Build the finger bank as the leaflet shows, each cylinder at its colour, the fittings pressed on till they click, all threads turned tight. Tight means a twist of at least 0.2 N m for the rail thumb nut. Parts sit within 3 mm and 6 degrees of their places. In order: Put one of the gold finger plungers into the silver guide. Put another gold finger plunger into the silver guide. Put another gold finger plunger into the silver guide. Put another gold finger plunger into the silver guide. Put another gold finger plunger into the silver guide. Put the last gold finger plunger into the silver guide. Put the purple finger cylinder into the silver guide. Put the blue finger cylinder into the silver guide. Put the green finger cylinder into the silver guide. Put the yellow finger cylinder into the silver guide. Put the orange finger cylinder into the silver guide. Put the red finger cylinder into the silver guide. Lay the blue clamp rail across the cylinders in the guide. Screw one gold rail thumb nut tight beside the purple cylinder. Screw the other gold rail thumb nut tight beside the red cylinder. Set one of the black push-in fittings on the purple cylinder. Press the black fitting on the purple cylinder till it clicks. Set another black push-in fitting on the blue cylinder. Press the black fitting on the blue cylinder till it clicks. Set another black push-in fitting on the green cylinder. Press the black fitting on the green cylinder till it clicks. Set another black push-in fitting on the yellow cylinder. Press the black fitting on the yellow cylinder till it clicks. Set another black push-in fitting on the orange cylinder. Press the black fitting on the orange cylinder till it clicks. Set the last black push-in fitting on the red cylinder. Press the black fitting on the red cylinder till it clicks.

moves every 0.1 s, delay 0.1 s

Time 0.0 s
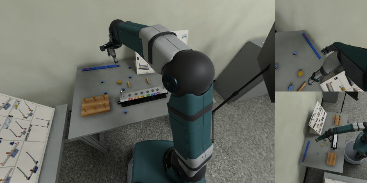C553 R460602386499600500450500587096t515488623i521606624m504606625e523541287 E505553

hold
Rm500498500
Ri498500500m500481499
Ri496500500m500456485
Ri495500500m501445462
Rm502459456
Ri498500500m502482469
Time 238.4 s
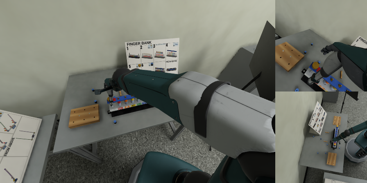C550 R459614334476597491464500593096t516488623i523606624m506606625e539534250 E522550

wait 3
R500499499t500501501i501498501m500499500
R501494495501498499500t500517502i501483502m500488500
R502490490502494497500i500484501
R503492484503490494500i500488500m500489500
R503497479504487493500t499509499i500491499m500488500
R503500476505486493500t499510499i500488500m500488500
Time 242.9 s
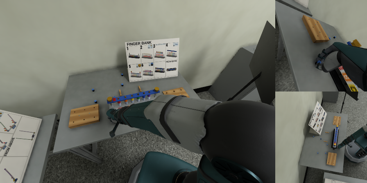C550 R463653314500600500428500569007t515535624i525555626m506558626e531536255 E522550

R514467503500503500500
R526462507500506500500
R536463512500509500500t502508498
R542468516500511500500t502510497m500496498
R545472520500512499500t502511497i499494498m499495498
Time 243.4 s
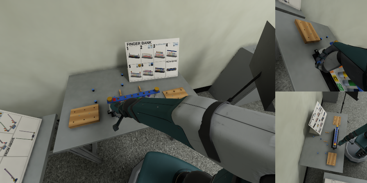C550 R475635318499600500435499576007t515534624i524555625m507557625e546533242 E522550

R546475523500513499500
R546477527500514499500
R545479531500514499500m500495498
R544480534500514499500
R542481537500513499500
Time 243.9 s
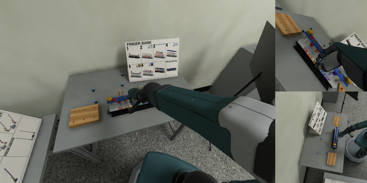C550 R497623330499600500455500589006t515535624i524555625m506557625e550533235 E522550

R540483539500513499500
R537486538500511499500
R528492531501508499500
R519498522501505500500
R511504512501503500500
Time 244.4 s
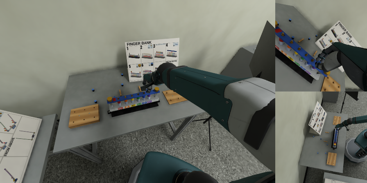C550 R513616348500600500473500596006t515535624i524555625m506557625e548533242 E522550

R506507505t501507498i498496499m500497499
hold
hold
Rm500496498
R501500500
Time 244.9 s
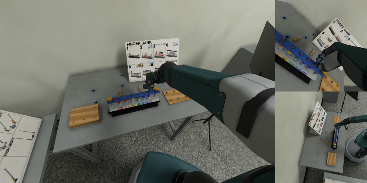C550 R515618350500600500475500597006t515535624i524555626m506558625e547533243 E522550

hold
hold
R500501500
R499503500
R498505500499500500500
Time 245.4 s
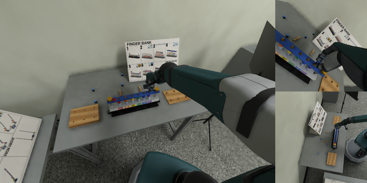C550 R515618350500600500475500597006t515535624i523555626m506557625e547533243 E522550

R499506500
R500505500
R500505500
R500504500
hold
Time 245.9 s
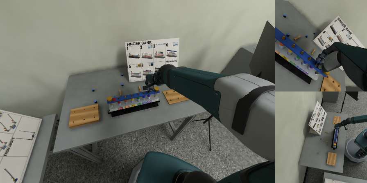C550 R515621350500600500475500597006t515535624i523555626m506557625e547533245 E522550

hold
hold
Rt500504499i500497499m500498499
R500499500t500499500i500499500m500499500
R500498500t500498500i500502500m500502500
R500498500t500496500i500505500m500504500
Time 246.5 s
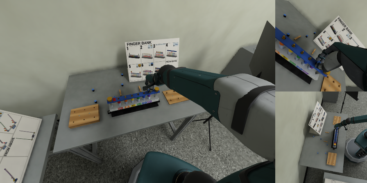C550 R515621350500600500475500597008t515533624i524556626m506558625e547533245 E522550

Rt500496500i500510500m500506500
Ri500508500
Rt500499500i500504499m500502500
Rt500501500i500500499
Rt500506500i500494500m500495500
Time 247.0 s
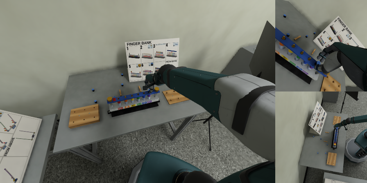C550 R515620350500600500475500597019t515529624i524564625m506564625e547533245 E522550

Ri500496500
Rt500505500i500495500m500495500
Rt500505500i500494500m500495500
Rt500500499m500499500
Ri500494500
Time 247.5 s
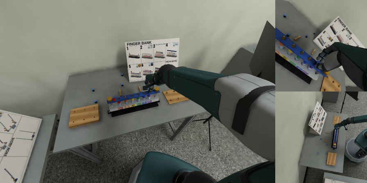C550 R515620350500600500475500597008t515534625i524557626m506558626e547533245 E522550

Rt500503499m500498499
Rt501514497i499496498m500493497
Rt502522493i498493496m499490495
Rt502522492i498493496m499490495
Ri498492496m499489495
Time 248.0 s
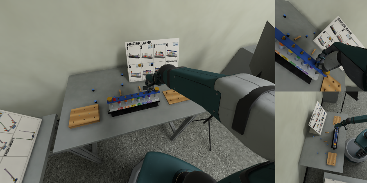C550 R515620350500600500475500597004t515537624i524554625m506558626e547533244 E522550

Rt503521491i497491496m500488494
Rt502518493i498493498m500487494
R500504500t502516494i498494498m500490495
R500506500t502517493
R500508500t503518492i498494497m499489494
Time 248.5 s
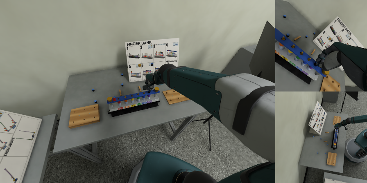C550 R515620350500600500475500597000t515542623i523550624m506556625e547533245 E522550

R500510500i498493497
R500512500t504519491m499488494
R501514500
R500515500t504521490i498492496m499487493
R500517500
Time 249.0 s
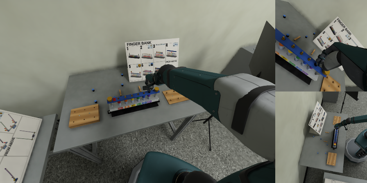C550 R515620351499600501475499597000t514543622i523550624m506556625e547533245 E522550

R500517500499499499500
hold
hold
R500508500
R500501500
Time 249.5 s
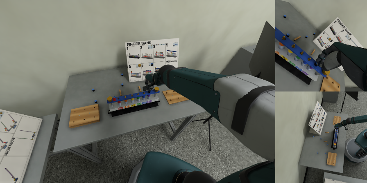C550 R515620350500600501474499597000t513543622i523550623m505556625e547533245 E522550

R500498500
R501496500
R501495500t504514494i499495498m500491495
Rt504515494m500490495
Rt504518492i498493497m500489494
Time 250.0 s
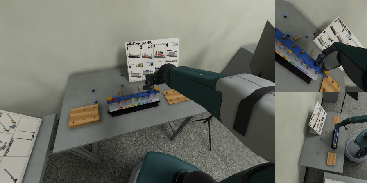C550 R515619349500600500474500597000t514543622i523551624m505556625e547533244 E522550

Rt504520490i498492496m500488493
R500501500i498490496m500491496
Rt500486503i501510501m501510502
Rt500478503i500514501m500517502
Rt500480503i500514501m500516502
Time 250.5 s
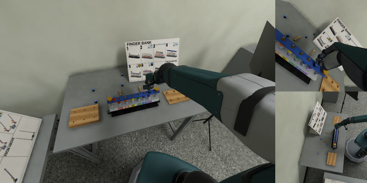C550 R515619350500600500474500597000t515542622i524555624m507555624e547533244 E522550

Ri500510501
hold
hold
hold
hold
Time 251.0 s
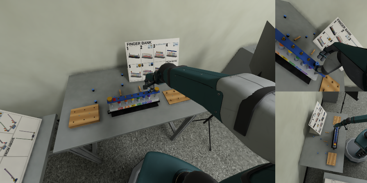C550 R515619350500600500474500597028t515525624i524568626m506568625e547533244 E522550

R500499500
R500492500
R498486501
R488489510500498500500
R476495521500496500500
R467506530500495500500
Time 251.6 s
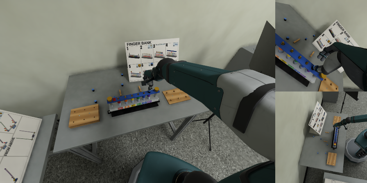C550 R510615354500600500471500596028t515525624i524568626m506568625e546533248 E522550

R463513533500495500500
R461518534500495500500
R460520534501495501500
R460520534501495501500
R461521533501496501500
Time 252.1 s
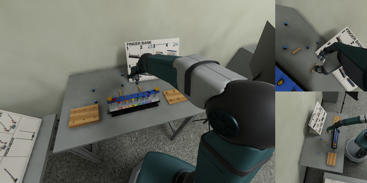C550 R490623372500600499462501593028t515525624i524568626m506568625e536540270 E522550

R461523533501496501500
R462524532501496500500
R463527531501496500500
R466529528501497501500
R476530521
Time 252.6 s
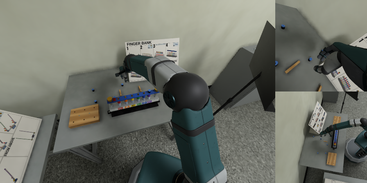C550 R471637389501600499456501590028t515525624i524568626m506568625e523555290 E522550

R486527512501499501500
R494516505
hold
hold
hold
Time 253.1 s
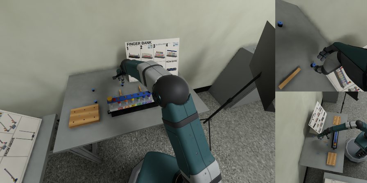C550 R467644392500600500455500589028t515525624i524568626m506568625e520560294 E522550

R500511500
R500521500
R500523501
R501518501
R501510500
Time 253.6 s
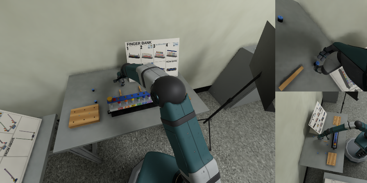C550 R467653392500600500455500589028t515525624i524568626m506568625e519563297 E522550

hold
hold
hold
Rt500505500i500494500m500495500
hold
Ri500494500m500495500
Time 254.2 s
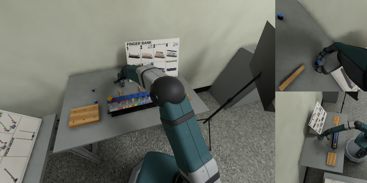C550 R467653392500600500455500589021t515529624i524564626m506565625e519563297 E522550

Rt500504500i500494500m500495500
Ri500494500m500495500
Rt500503500i500494500m500495500
Rt500504500i500494500m500495500
Rt500499500i499498500m500495500
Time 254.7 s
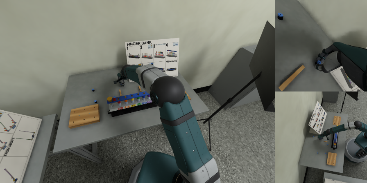C550 R467653392500600500455500589010t515532624i525556626m506558626e519563297 E522550

Rt500501500i499497499m500499500
Rt500506498i499496498m500498498
Rt501512497i499495498m500497498
Rt501514496i499494498m500496498
hold
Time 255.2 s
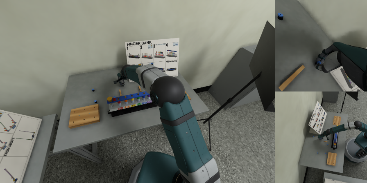C550 R467653392500600500455500589007t515534624i524554626m507557625e519563297 E522550

R500501500i498494498m499495498
R500496499i498494498
R501486498
R507475492
R516467483500501500500
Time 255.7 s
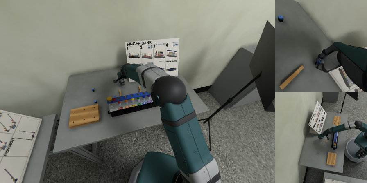C550 R468648391500600500455500589006t515534624i524554626m506556625e521560294 E522550

R523466475500502500500
R527469470
R529472467499502500500
R530473466499503500500
R531474466499503500500
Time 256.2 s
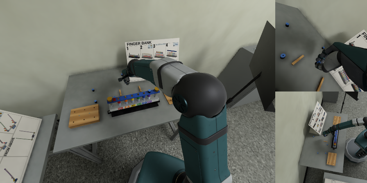C550 R482632375499600501459499591006t515534624i524554626m506556625e531544277 E522550

R532475466499502499500
R532476466499503499500
R532477465499503500500
R532479465499503500500
R531481467499503499500
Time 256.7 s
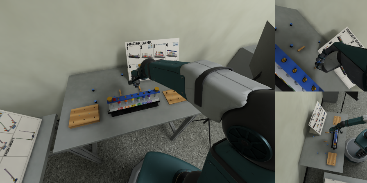C550 R498620357500600501464499593006t515534624i524554626m506556625e542535254 E522550

R526486473499503499500
R519493481499503500500
R511500489
R506505496
R502505499
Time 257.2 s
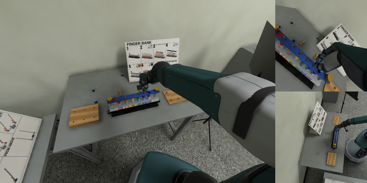C550 R507617348500600500468500595006t515534624i524554626m506556625e547533243 E522550

hold
hold
hold
R500502501
R500504501
R500505501
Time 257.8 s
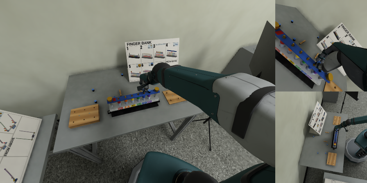C550 R507618348500600500468500595006t515534624i524554626m506556625e547533244 E522550

R500505500
R500505500
R500505500
R500504500
hold
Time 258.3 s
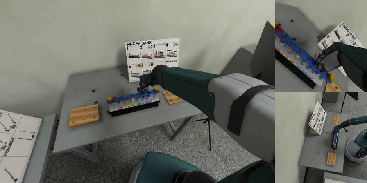C550 R507621348500600500468500595006t515534624i524554626m506556625e546533245 E522550

hold
hold
Rt500505499i499497499m500497499
Rt500499500i500499500m500499500
Rt500498500i500502500m500502500
Rt500496500i500504500m500504500
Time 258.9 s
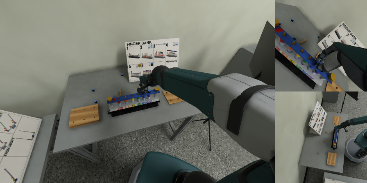C550 R507621348500600500468500595009t515532624i524555626m506557626e546533245 E522550

Rt500497500i500505500m500505500
Rt500497500i500504500m500504500
Rt500501500i500506500m500503500
Rt500501500
hold
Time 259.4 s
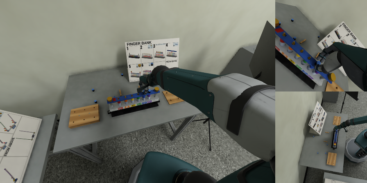C550 R507621348500600500468500595017t515530624i524563626m506563625e546533245 E522550

Ri500501500
R500499500
R500498500
hold
hold
hold
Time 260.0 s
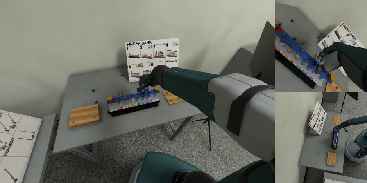C550 R507621348500600500468500595018t515530624i524564626m506563625e546533245 E522550

Rt500505500i500493500m501495500
hold
Rt500505500i500493499m500495500
Rt501500500i500493499m500494500
Rt500499500i500494500m500499500
Ri500495500m500500499
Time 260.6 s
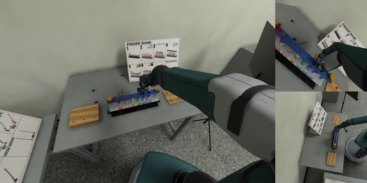C550 R507620348500600500468500595008t515532625i525554626m507557626e546533245 E522550

Rt501513496i498497498m499495497
Rt502523492i497494496m499490495
Rt502519494i498496497m499492497
Rt502518494i498493497m500491496
Rt502519493i498491496m500489495
